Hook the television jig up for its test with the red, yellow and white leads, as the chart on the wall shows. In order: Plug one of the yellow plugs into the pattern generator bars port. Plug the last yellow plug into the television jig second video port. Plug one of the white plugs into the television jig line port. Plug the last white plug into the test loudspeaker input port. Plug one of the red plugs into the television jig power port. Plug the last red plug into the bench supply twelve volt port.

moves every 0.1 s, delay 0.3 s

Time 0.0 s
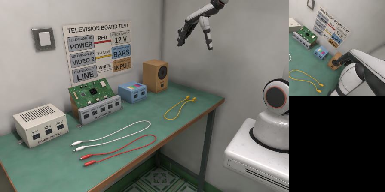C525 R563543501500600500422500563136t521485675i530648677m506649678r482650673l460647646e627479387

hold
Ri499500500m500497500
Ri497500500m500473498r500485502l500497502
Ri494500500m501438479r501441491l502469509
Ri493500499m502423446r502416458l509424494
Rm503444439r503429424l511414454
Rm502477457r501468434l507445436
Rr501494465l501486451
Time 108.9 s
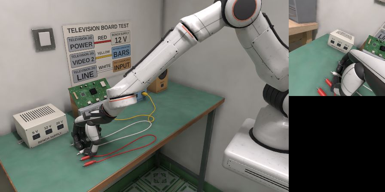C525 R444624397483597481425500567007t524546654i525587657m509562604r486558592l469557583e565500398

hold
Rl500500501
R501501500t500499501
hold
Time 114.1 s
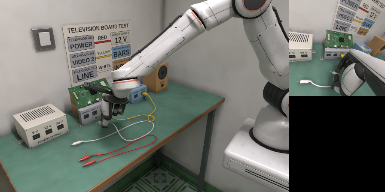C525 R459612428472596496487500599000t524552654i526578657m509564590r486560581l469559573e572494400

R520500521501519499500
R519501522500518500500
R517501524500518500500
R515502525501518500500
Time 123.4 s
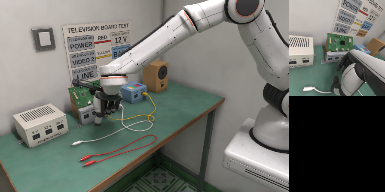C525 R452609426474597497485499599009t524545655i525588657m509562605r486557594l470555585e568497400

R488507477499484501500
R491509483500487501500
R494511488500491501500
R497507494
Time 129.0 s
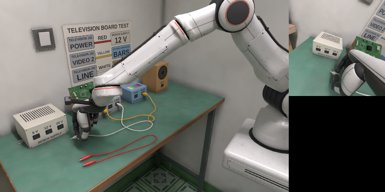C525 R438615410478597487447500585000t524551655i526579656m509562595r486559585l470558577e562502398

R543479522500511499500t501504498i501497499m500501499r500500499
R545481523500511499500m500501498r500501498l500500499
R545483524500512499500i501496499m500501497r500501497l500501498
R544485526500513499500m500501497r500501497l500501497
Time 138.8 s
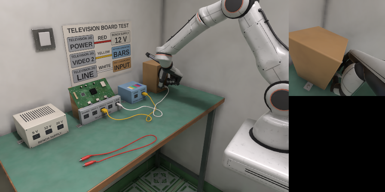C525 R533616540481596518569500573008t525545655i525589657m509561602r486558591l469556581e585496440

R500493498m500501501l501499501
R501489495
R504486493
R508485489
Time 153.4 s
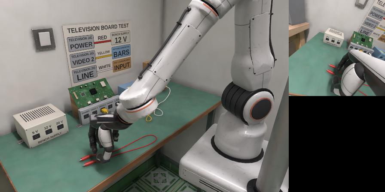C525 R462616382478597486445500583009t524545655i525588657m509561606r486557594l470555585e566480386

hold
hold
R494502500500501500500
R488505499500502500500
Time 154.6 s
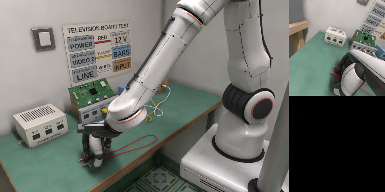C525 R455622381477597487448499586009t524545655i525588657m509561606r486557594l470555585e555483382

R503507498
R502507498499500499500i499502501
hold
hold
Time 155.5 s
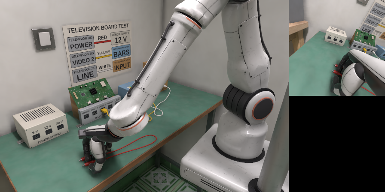C525 R455624380476596488449497586008t524545655i525587655m509561606r486557594l470555585e553484381

R500501504t500504500i500496501
R500501502i500496501
Rt500503500i500496501
Rt500503500i500495500
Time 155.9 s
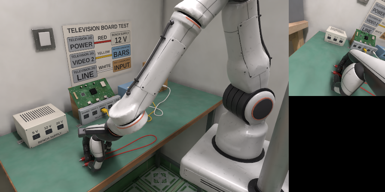C525 R455624381476596488448498586002t524550655i525584656m509561605r486557594l470555585e553484382

Rt500504500i501495500
Rt500500499i500499499
Rt501502498i501498498m500501499r500500498l500500499
Rt501504497i501496497m500499495r500500496l501500496
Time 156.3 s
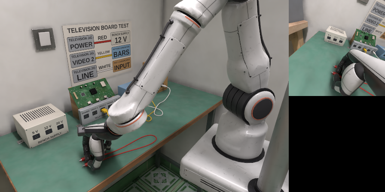C525 R454623381477596488449499586000t524553655i526580657m509561605r486557594l470555585e553484382

Rm500499495r500500496
Ri500497499m500500495r500500496l501501496
Rm500500495r500500496l501501496
Rr500500496
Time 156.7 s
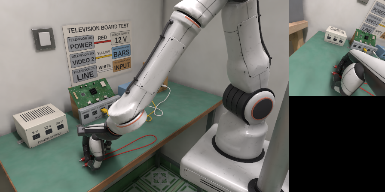C525 R454624381477596487449499586000t524552655i526579656m509561602r486557591l470556582e553484382

Rm500500496r500501496l500501497
Rm500500496r500501496l500501497
hold
R503501499m500501497r499501497l500501497
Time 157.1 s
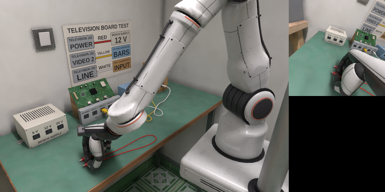C525 R454624381477596487448499586000t524552655i526579656m509561597r486557586l471557578e553484382

R505501497
R506502494m500502498r499502498l500501498
R506502492
R506503493
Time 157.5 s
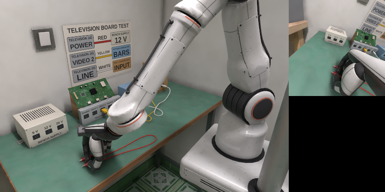C525 R455623380477596487448499586000t524553655i526580656m509562592r486558582l470558574e554484382

R505504495r500502499
R503504497t500502499i500497499r500501500l501500501
R502504498t500502499m500500501r500501501
hold
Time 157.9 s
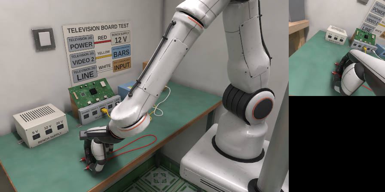C525 R457624378477596487448499586000t525553654i526580656m509563591r486559581l469559573e554484381

Ri501496499
Rm500500499r500500499
Rl500500499
hold
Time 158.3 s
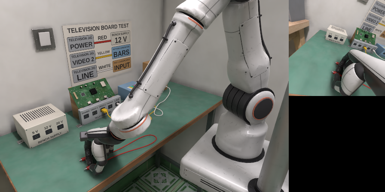C525 R457625377477596487449499586000t525554653i526580656m509563592r486560582l469559574e554484381

hold
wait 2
R502500499
R502497499
R501493500
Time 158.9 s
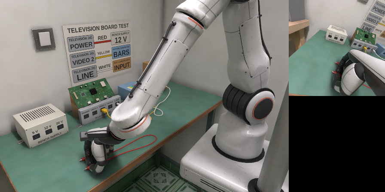C525 R457625377477596487449499586000t525554653i526580656m509563591r486560581l469559573e554484381

R501489501
R501484501t500501500i500498499m500500502r500500501l501499501
R501483500m500499503r500500502l501499503
R500488500m500499504r500499503
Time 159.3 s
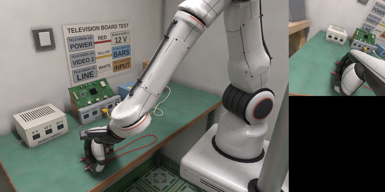C525 R457624377477596487448499586000t525553654i526579657m509563591r486560581l469559573e555483381

Rt500502499m500500503r500499503l501499503
hold
hold
Rm500500502r500500501
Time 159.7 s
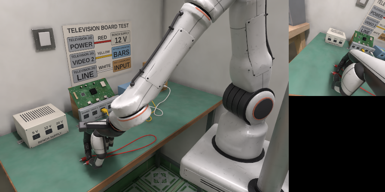C525 R457618377477596487448499586000t524553655i526579657m509562593r486560583l469558575e560482382

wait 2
R500492507500504500500
R499486514500509500500
R498488520500514500500
R497494524500517500500
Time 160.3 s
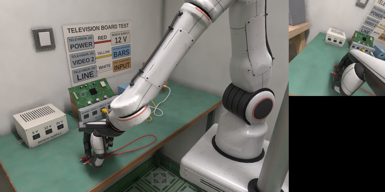C525 R457618377477597487448500586000t524553654i526579657m509562596r486559586l470557577e560482382

R496496527500518500500t500503499i500497499m500500499r499500499
R497497528500518500500m500500498l500501499
R496498527501519500500t501504498m500500497r500501498l500501498
R496499527501519500500i501496498m500501497r500501497l500501498
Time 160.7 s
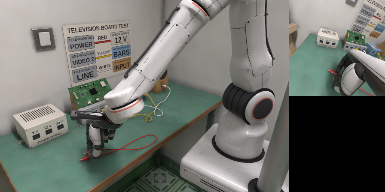C525 R456613385475596491466500594000t524553654i526579657m509562597r486559586l470557577e559482383

R496499527501518500500m500501497r500501497l500501498
R496499528500518500500m500501497r500501497l500501498
R496499527500519500500
R496500527501519499500
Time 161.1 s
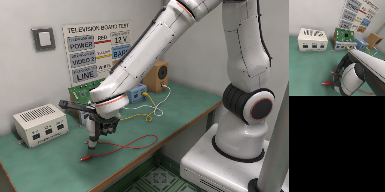C525 R454613395474596497489500599000t524553654i526579657m509562594r486559584l469558576e553484383

R496500527501519499500
R496501527501518500500
R496501527501518500500
R495502527500518500500
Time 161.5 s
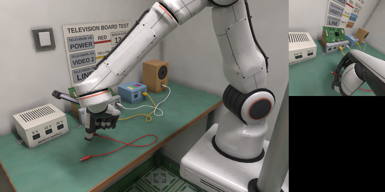C525 R452612409475597505521500598000t525553654i526579657m509564591r486560581l469559574e545487385

R495502527500518500500
R496503527501518500500
R495504526501517500500
R494505525500516500500
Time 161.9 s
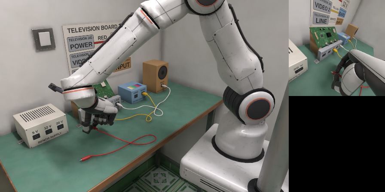C525 R449613421478597512547500588000t525553654i526579657m509564591r486560581l469559574e536492388

R493504523500512501500
R493503519500508501500
R496501510501504500500
R499500503
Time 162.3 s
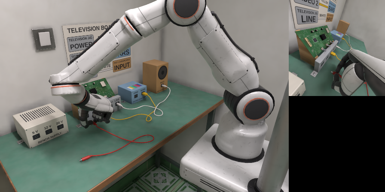C525 R447615432482597517569500573000t525553654i526579657m509564591r486560581l469559574e526499392

Rt500504499
R501498500500500501500t500502500i500498499m500499502r500500501l501499501
Rm500499503r500499502l501499502
R501499500t500502499m500499504r500499503l501499503
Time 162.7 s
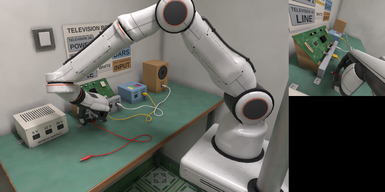C525 R445616438484597519574499567000t525553654i526579657m509564591r486560581l469559574e522503395

Rm500500503r500499503
hold
hold
Rm500500502l501499501
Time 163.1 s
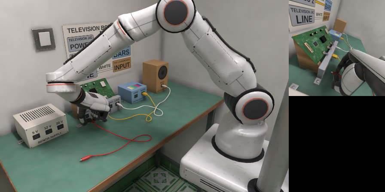C525 R444616438483597519574500567000t525553655i526579657m509562593r486559583l469558575e523502395

hold
R502498500
hold
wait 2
R498499504500499500500t500504498i501495498m500500499
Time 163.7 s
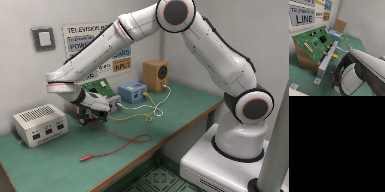C525 R445616438483597519574500567000t525553655i526579657m509562597r486559585l470557577e523502395

R495498507500498500500t500505498i501494497m500501496r499501497l500501498
R494498508m500500496r499501496l500501497
R495498508t500506498m500500496
R496498507m500501496r500501497l500501497
R495498506
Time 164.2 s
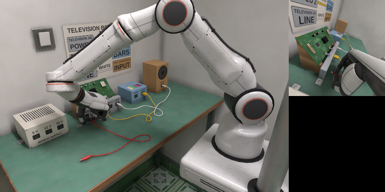C525 R443616439483597519573500568000t524553655i526579657m510563594r486559584l470557576e522503395

R496499505
R498500504
R499499502t501506497r500501499l500501499
Rt502507497i501492496
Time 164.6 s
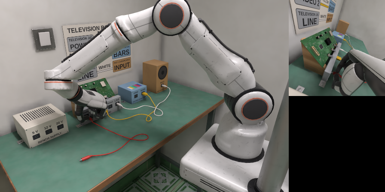C525 R441615442483597519573500568000t524553655i526579657m510564590r486560581l469559573e521504396

Rt503508496i502491495
Rt503510495i502490494l501500500
Rt503511495i502489494
Rt503512494i503488493
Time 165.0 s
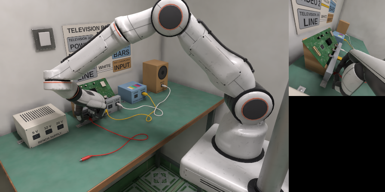C525 R440616443483597519573500568000t523553655i526579657m510564589r486561580l468560572e520505397

hold
R500499502i502488493
R499499503
hold
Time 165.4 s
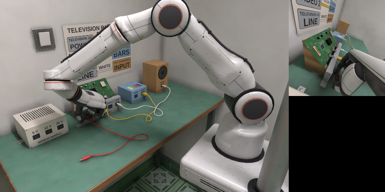C525 R440616443483597519573500568000t523554655i526579657m510564589r486561579l469560572e520505397

hold
R501499502
hold
hold
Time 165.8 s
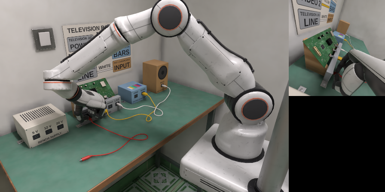C525 R439616443483597519573500568000t523554655i526579657m510564589r486561579l469560572e520505397

R500499503t504516492i503485491
R499498503t504517492i503484491
R498498504
R497498505i504484490
R497498505
R496498506
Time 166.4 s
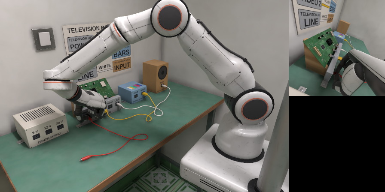C525 R439616443483597519573500568000t523554655i526579657m510564589r486561579l469560572e520505397

R492498507
R489497508t503517490i492487491
hold
hold
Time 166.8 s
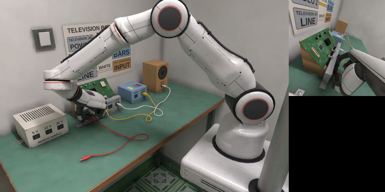C525 R440616443483597520575499566000t523554656i537577657m510564589r486561579l469560572e519506397

R499500503i504483489
hold
hold
hold
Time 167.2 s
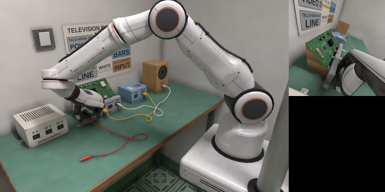C525 R438615444483597519574499568000t519554654i526579657m510564589r486561579l469560572e518507397

Rt505515492
hold
R499499504
R499499505
R499500506
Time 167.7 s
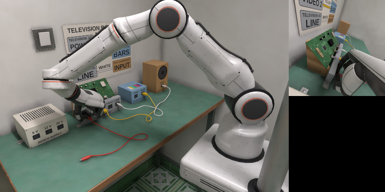C525 R438615444483597519573500568000t520554654i527579657m510564589r486561579l469560572e519507397

R499501505t504515493i502483489
R498501504
R497500502
R497498502
